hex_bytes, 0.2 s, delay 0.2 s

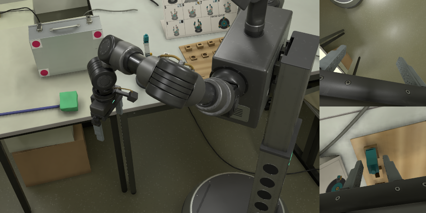R 415 1432 1974, 1 100 0, 29 0 -96, 44. L -186 1011 922, 0 100 0, -42 0 -91, 110. Base. Camera 1494, -2 71 70, 100 3 0

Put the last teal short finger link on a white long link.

800800800800800800F0C800800800800800800000800800800
